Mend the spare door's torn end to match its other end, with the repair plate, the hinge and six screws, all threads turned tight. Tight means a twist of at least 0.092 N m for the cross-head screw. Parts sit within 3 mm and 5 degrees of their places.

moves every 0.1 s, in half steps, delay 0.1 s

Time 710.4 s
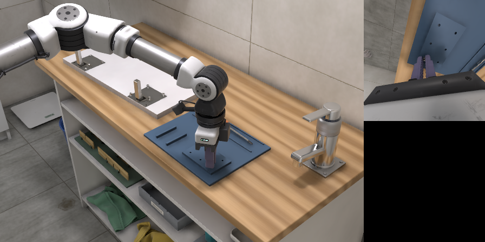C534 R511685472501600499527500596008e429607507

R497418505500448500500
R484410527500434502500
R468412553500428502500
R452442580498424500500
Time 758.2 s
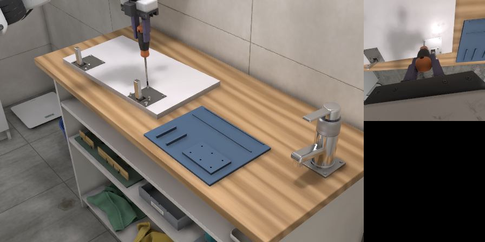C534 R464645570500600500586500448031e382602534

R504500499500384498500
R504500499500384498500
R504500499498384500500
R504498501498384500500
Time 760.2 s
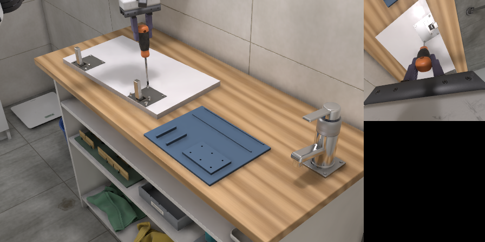C534 R464645572501600500415501448031e383592531

R500508498498484500500
R500508500498546500500
R504504501500594500500
R504502501500614500500
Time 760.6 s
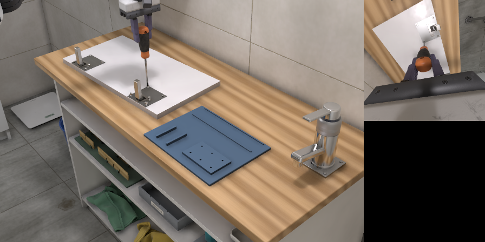C534 R464646572500600500412500452031e383592531

R506502499500620500500
R504502499500620500500
R504502499500620500500
R503502497498618499500
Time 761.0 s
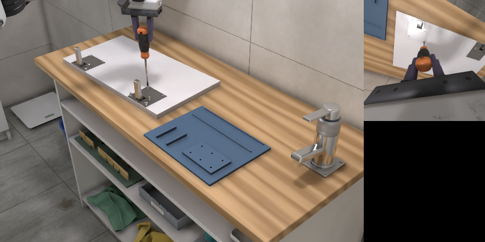C534 R466646571500600500407500538031e384595532

R503502497500618500500
R503502495500620500500
R501502496500620500500
R499502496498618500500
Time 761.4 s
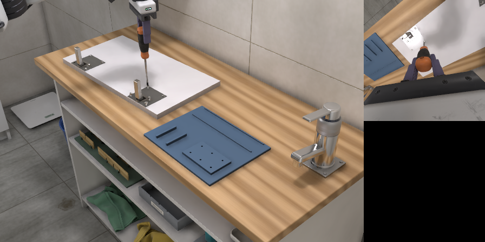C534 R466646571500600500471500596031e385597533

R499502496498618500500
R499502496500620500500
R497502495500620500500
R497502497500620500500
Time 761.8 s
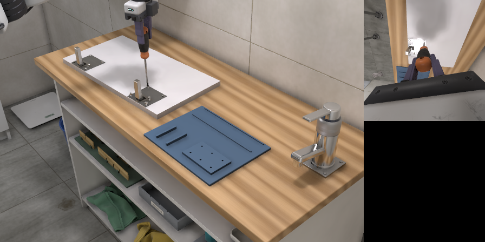C534 R466646570500600500565500576031e383600534

R496502499498618500500
R496502499498618500500
R496502499500620500500
R496502501500620500500
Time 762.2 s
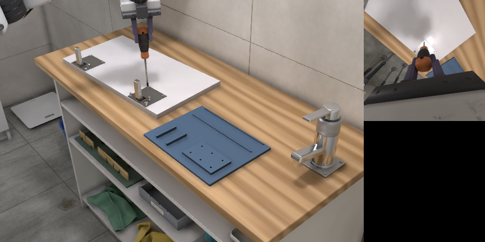C534 R465646569500600500600500497031e382602534

R497502503500618500500
R497502503500618500500
R497502503500612500500
R499502502500570500500
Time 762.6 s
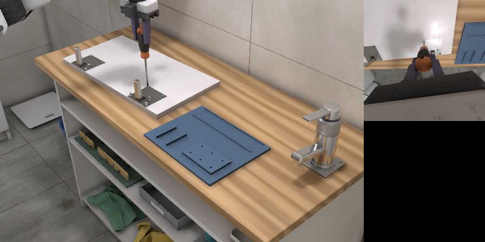C534 R464646570500600500562500422031e382603535

R500502500500526500500
hold
hold
R500498500500494500500
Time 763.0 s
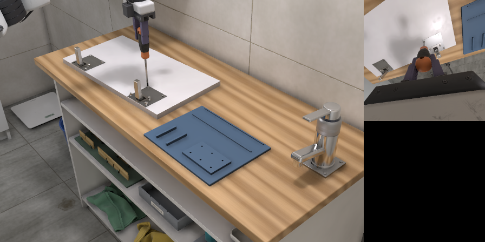C534 R464646570500600500553500415031e382603535

R502492500498482500500
R502492500498444500500
R503496497500404500500
R503498497502386500500
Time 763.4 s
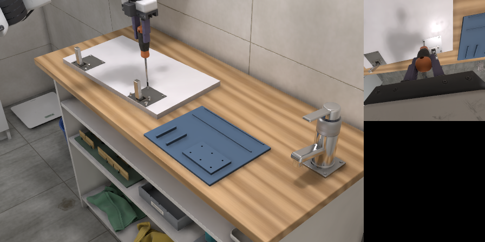C534 R464645570500600499575499434031e382603535

R504498499500384500500
R504500499500384500500
R504500499500384500500
R504500501500384500500
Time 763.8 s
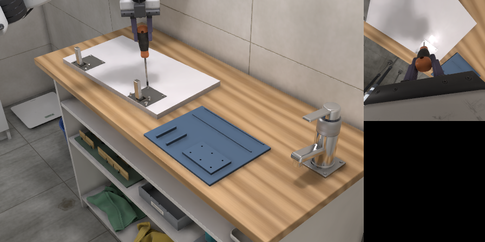C534 R465645569500600500599500515031e383601534

R503498503500384498500
R503498503500384500500
R502498501500384500500
R502500501500384500500
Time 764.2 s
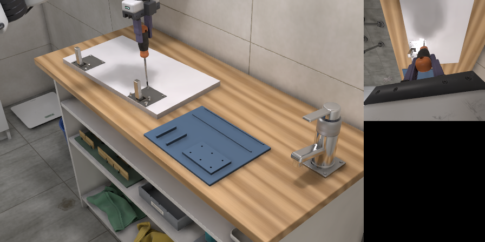C534 R466645570500600499552500585031e384599534

R501502504500384500500
R501500504500384500500
R501498504500384500500
R499498504500384500500
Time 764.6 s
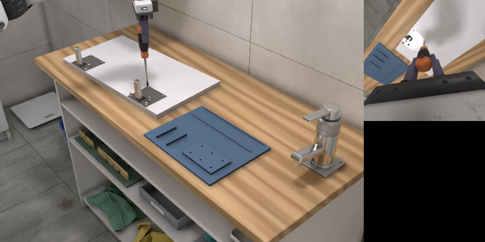C534 R466645571500600499469501595031e384598533

R497500505500384500500
R495500505500384500500e499482496
R497500503500384500500
R496498501500384500500
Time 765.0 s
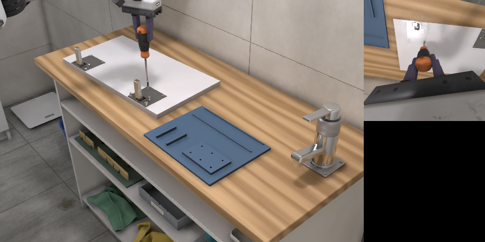C534 R465645572500600499407501538031e384595532

R496500501500384500500
R494498499500382500500
R494500499500390502500
R498504499500432500500
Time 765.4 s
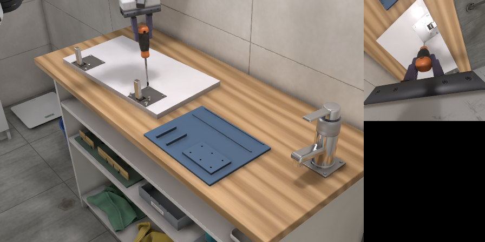C534 R464645572500600500416500445031e383591531

R502508500500484500500
R502506500500544500500
R504502501500592500500
R504502501500612500500
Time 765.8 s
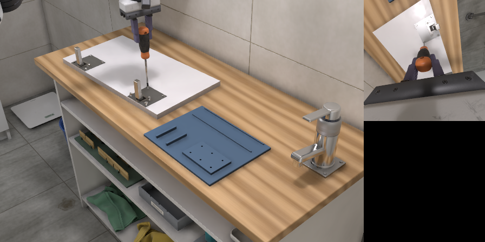C534 R465646572500600500410500457031e384592531

R504502499500614500500
R504502499500616500500
R504502499500616500500
R503502497498616500500
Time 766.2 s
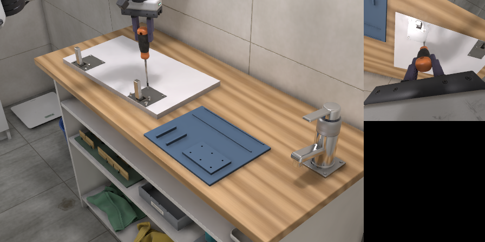C534 R466646571500600500409500541031e384595532

R503502497500616500500
R501502496500616500500
R501502496498614500500
R499502496498614500500
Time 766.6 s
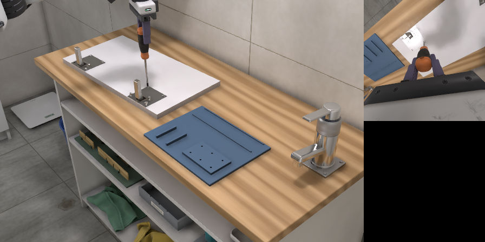C534 R466646571500600500482500598031e384598533

R499502496500616500500
R497502497500616500500
R497502497500616500500
R497502497500616500500
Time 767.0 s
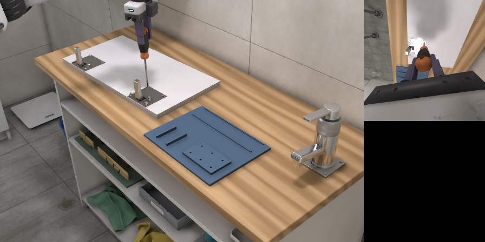C534 R466646570501600500563500577031e383600534

R498502499500616500500
R498502499500616500500
R496502499500616500500
R496502501500616500500
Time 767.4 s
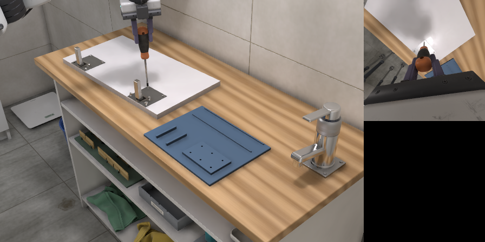C534 R465646569500600500600500502031e382601534

R497502503500614500500
R499502502500614500500
R499502502500608500500
R499502502500568500500
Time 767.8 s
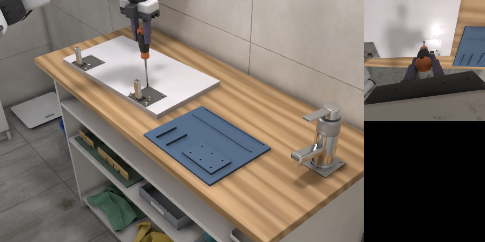C534 R464647570500600500568500427031e382603535

R500502500500524500500
R500502500500504500500
hold
hold
R500498500500494500500
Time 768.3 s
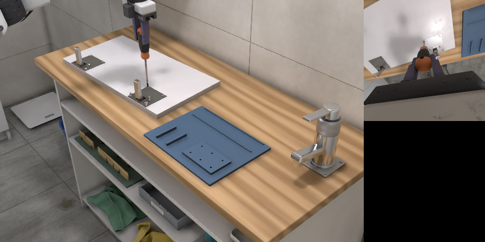C534 R464647570500600500560500420031e382603535

R502494500500482500500
R502492500500444500500
R503494497500406500500
R503498497500388500500
